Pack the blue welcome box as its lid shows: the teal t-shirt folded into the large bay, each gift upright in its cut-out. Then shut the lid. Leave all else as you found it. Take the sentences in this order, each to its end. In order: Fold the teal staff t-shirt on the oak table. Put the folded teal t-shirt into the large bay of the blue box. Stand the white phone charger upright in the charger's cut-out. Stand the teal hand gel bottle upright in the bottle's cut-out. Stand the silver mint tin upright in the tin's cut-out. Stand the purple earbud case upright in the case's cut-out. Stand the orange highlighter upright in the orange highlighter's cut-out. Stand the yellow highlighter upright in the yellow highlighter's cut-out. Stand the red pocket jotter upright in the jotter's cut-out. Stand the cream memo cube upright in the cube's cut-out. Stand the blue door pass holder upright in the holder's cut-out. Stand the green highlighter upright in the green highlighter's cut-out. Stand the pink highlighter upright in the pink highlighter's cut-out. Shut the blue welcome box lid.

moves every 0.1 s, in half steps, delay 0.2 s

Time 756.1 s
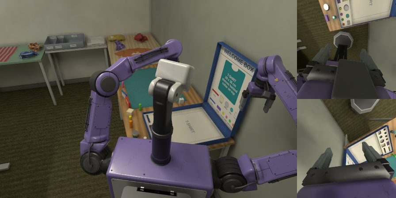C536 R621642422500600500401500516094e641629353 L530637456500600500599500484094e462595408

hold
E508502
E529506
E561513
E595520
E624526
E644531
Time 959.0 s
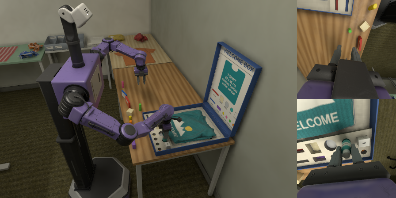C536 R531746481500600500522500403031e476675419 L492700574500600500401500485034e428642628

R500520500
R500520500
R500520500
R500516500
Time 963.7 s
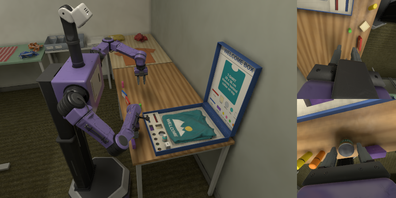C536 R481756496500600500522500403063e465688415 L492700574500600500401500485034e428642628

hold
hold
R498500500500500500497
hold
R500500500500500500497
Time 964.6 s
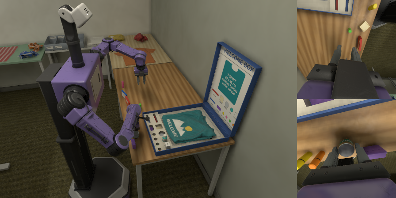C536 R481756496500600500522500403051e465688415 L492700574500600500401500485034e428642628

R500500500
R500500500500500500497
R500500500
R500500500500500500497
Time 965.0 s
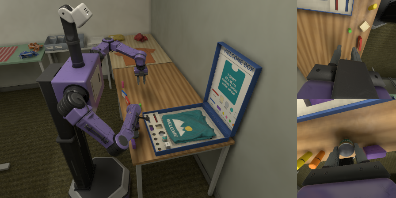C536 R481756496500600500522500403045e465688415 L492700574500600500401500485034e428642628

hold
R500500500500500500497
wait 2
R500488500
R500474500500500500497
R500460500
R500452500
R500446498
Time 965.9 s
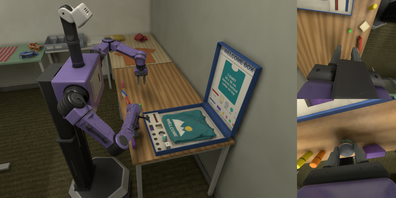C536 R481754496500600500522500403045e465688415 L492700574500600500401500485034e428642628

R504440500
R514444500
R530452500
R552470499e514484508
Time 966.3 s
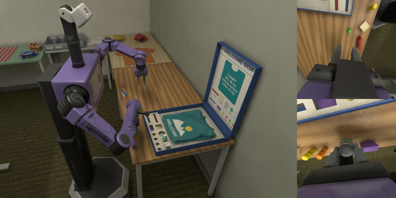C536 R481743496500600500522500403045e469683413 L492700574500600500401500485034e428642628

R570484501
R582496501
R588498501
R588500501
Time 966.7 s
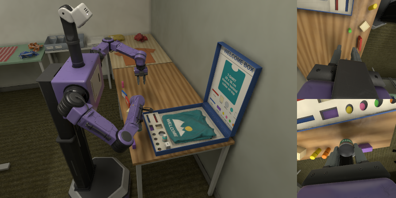C536 R490738496500600500522500403045e472680415 L492700574500600500401500485034e428642628

R590500501
R588500501
R586498499
R582498501
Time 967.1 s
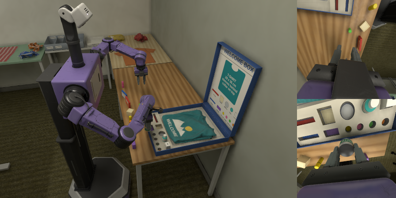C536 R504738497500600500522500403045e474677418 L492700574500600500401500485034e428642628

R578500501e511492538
R568508501
R554516499
R534528499
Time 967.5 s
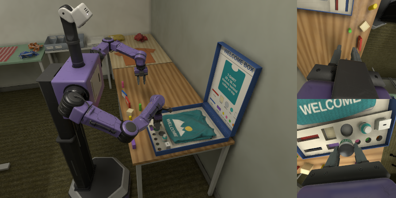C536 R521738497499600500522500403045e477675426 L492700574500600500401500485034e428642628

R520536500
R508538500
R502534500
R500522500
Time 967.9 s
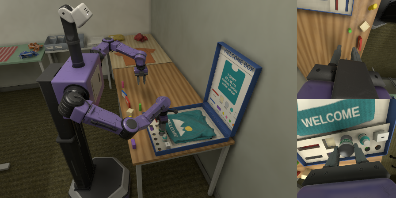C536 R527744497499600500522500403045e477676431 L492700574500600500401500485034e428642628

hold
hold
hold
hold
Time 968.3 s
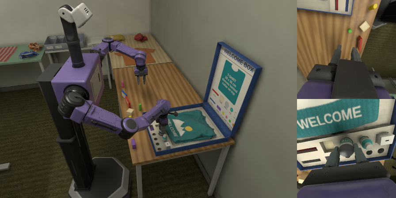C536 R527747497500600500522500403045e476677432 L492700574500600500401500485034e428642628

hold
R498504498
R498508498
R498514498
R500516500
R500518500
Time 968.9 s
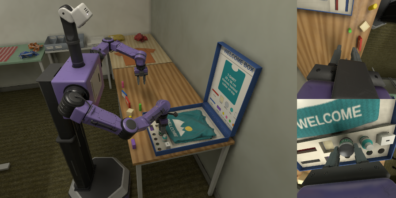C536 R527749496500600500522500403045e476677432 L492700574500600500401500485034e428642628

R500520500
R500520500
R500520500
R500516502
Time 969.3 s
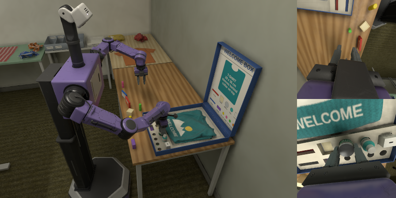C536 R527752496500600500522500403045e475679433 L492700574500600500401500485034e428642628

R500512500
R500506500
hold
R500500500
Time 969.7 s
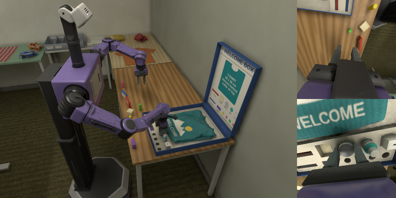C536 R527755496500600500522500403045e475679434 L492700574500600500401500485034e428642628

hold
hold
R500500500500500500507
hold
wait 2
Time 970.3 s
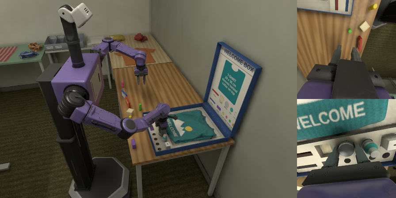C536 R527755497500600500522500403052e475679434 L492700574500600500401500485034e428642628

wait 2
R500486500
R500472500
R500456498
R498450498
R494444498
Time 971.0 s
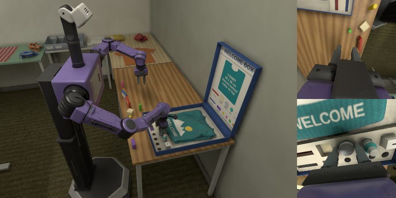C536 R527752497500600500522500403052e476678432 L492700574500600500401500485034e428642628

R488444496500500500503
R472452488
R456464479500500500503
R436478471e485510438
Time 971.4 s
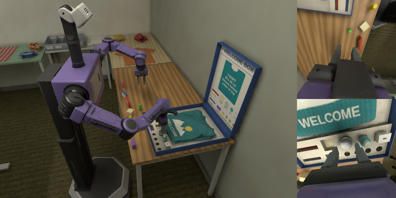C536 R526743496500600500522500403055e477675429 L492700574500600500401500485034e428642628

R423488465500500502503
R413494461
R409496459500500502503
R405498457
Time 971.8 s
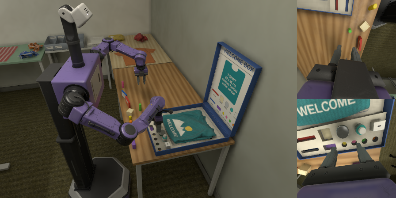C536 R515738491501600500522500403061e474676415 L492700574500600500401500485034e428642628

R407498457500500500504
R407498457
R407498459498500502503
R409498461e463506449
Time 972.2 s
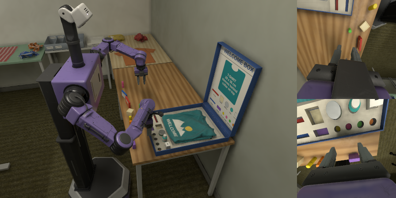C536 R501737485501600501522500403068e470677406 L492700574500600500401500485034e428642628

R415502463
R432516471
R450532477
R472550486
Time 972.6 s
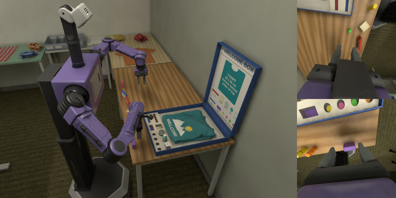C536 R483737477500600500522500403071e462678395 L492700574500600500401500485034e428642628

R486562494
R496564498
R500560500
R500550500
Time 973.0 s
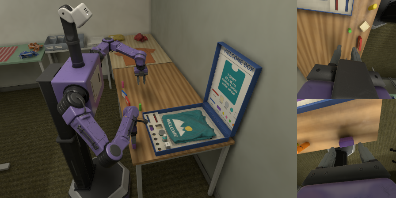C536 R478744474500600500522500403071e459680393 L492700574500600500401500485034e428642628

R500542500
R500526500
hold
hold
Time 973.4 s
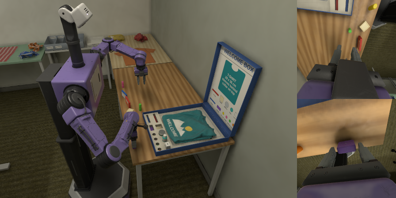C536 R478755475500600500522500403071e457684395 L492700574500600500401500485034e428642628

hold
R500498500500502500497
hold
R500500500500500500497
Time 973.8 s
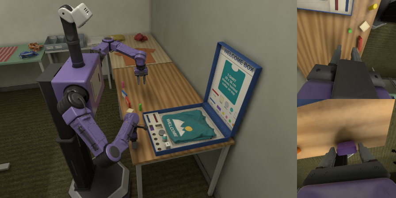C536 R478756475500600500522500402068e457684395 L492700574500600500401500485034e428642628

hold
R500500500500500500497
hold
R500500498500500500497
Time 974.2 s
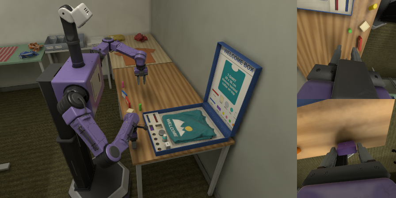C536 R478756475500600500522500402062e457684395 L492700574500600500401500485034e428642628

hold
R500500500500500500497
hold
R500500500500500500497
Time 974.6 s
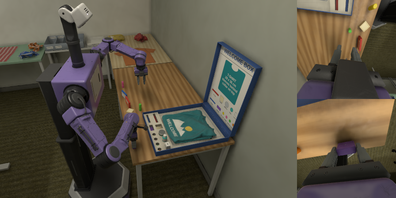C536 R478756474500600500522500402056e457684395 L492700574500600500401500485034e428642628

hold
R500500500500500500497
hold
R500500500500500500497
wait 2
R500488500
R500474500e500496494
R500458500
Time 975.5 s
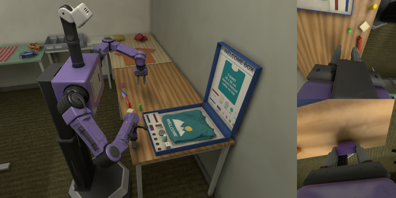C536 R478755475500600500522500402055e457684395 L492700574500600500401500485034e428642628

R500450500
R500442500
R502438502
R510442512500500500500
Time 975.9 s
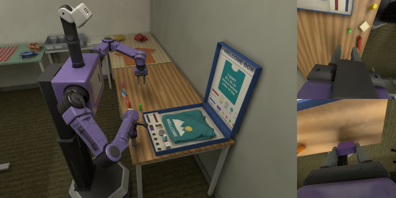C536 R478747474500600500522500402055e458681394 L492700574500600500401500485034e428642628

R520452524
R535470543
R547486557
R557496567
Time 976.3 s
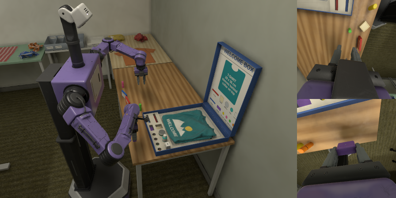C536 R481738478500600500522500402055e463678396 L491700574500600500401500485034e428642628

R559498569
R559498569e531506576
R559498569
R559500569
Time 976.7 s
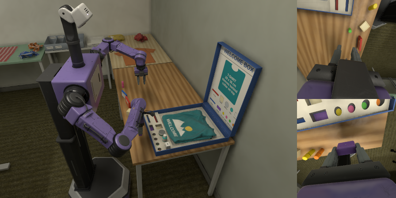C536 R491738490500600499522500402055e470679409 L492700574500600500401500485034e428642628

R559500569
R557500567
R555502563
R547508553
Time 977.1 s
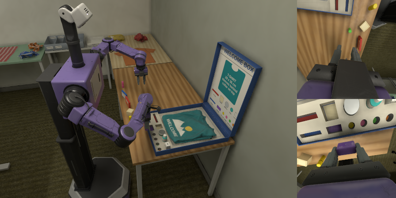C536 R502738503499600500522500402055e475678423 L492700574500600500401500485034e428642628

R537516541
R522528526
R512538514
R506542504
